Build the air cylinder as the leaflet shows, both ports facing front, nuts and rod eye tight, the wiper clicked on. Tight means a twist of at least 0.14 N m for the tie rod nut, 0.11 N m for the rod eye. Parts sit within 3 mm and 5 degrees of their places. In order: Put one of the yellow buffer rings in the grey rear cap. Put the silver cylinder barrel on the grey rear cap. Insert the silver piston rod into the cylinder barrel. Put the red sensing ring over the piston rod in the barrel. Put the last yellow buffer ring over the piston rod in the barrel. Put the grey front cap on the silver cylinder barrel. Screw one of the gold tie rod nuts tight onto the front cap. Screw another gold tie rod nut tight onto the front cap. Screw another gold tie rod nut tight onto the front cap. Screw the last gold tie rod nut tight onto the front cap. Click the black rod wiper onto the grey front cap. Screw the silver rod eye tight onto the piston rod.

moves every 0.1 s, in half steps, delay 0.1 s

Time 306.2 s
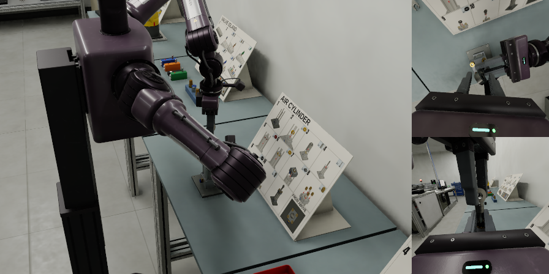C531 R504695571468500595595500532015e516641447 L505686569500600500501500400039e483578630

L496498501500398500500
L496498501500422500461
L498500501500464500500
hold
hold
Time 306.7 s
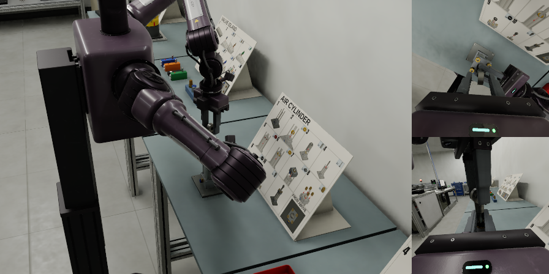C531 R504695571468500595595500532015e516641447 L505686569500600500569500427039e485583633

L497498503
hold
hold
hold
L496500501500524500500
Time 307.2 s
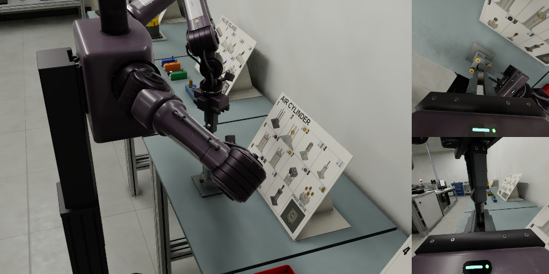C531 R504695571468500595595500532015e516641447 L505686569500600500569500427012e485583633

L496500501502566499500e496482487
L496500501500594500500
L496500501500602500500e489476484
L496500501499602498500
L496500501499604498500
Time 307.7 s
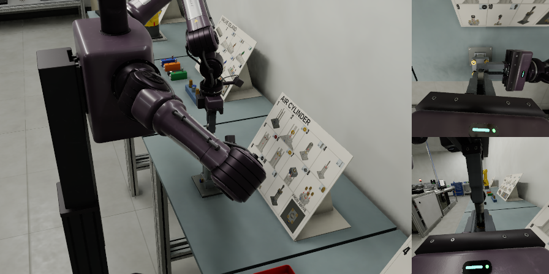C531 R504695571469500595595500531015e516641447 L505686569500600500513500401012e483578630

L496500501500604500500e491478482
L496500501500604500500
L496500501499592498500
L496500501500568500500
L496500501500550500500
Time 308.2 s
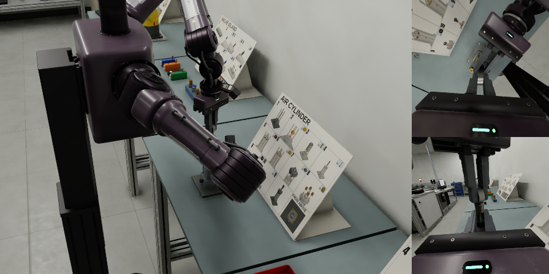C531 R504695571469500595595500531015e516641447 L505686569500600500432500427012e480573626

R496498501500498500500 L497500503500540500500
L497500503500532500500e496490493
L496500501500522500500
L496500501500514500500
L496500501499510498500
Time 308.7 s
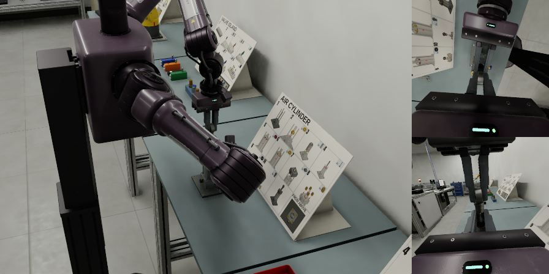C531 R504695571469500595595500531015e516641447 L505686569500600500408500460012e479570624

hold
L496500501500504500500
hold
hold
R496498501500498500514 L496500501500500500514
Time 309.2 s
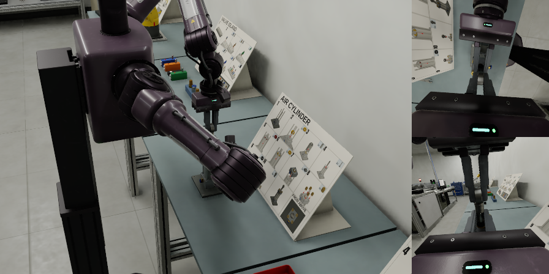C531 R504695571469500595595500531015e516641447 L505686569500600500407500464012e479570623

R496498501500498500513 L496500501500500500510
hold
hold
hold
hold
R499500498 L499494502
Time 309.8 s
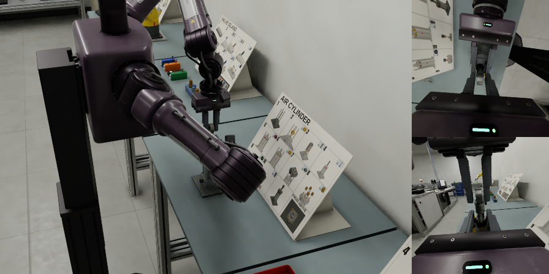C531 R504695571468500595595500532028e516641447 L505686569500600500407500464022e479570623

R506496477 L499472502
R514490454 L496446501
R520492432 L496424499
R523496420 L496416499
R518498434 L496430501e459472510
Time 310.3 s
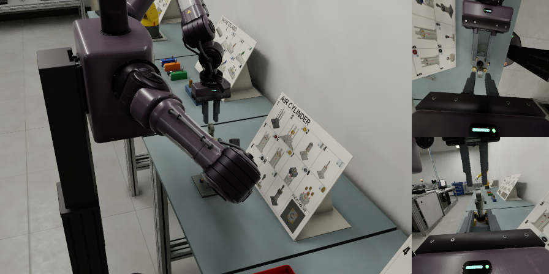C531 R507694562468500595595500532028e512637441 L505676569500600500407500464022e473566626

R513500459 L497456503
R507500481 L499478504
L501494504
hold
hold
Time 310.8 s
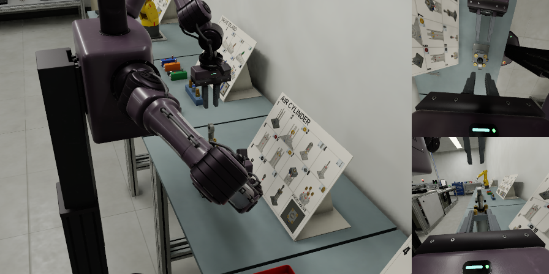C531 R511694551468500595595500532028e506633436 L505665569500600500407500464022e466561628

hold
hold
L496498499
R496500501
hold
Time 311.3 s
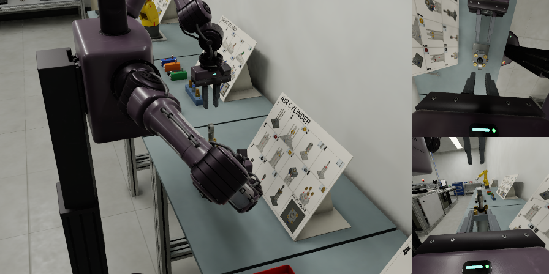C531 R511694551468500595595500532028e506633436 L505665569500600500407500464022e467561627

hold
hold
hold
hold
hold
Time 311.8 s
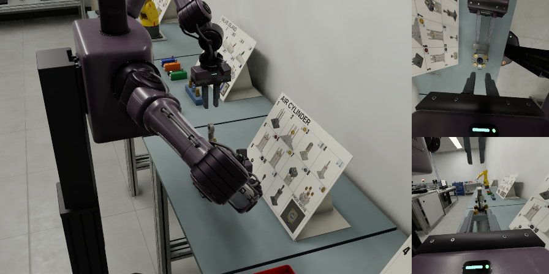C531 R511694551468500595595500532028e506633436 L505665569500600500407500464022e467561627

R498498501
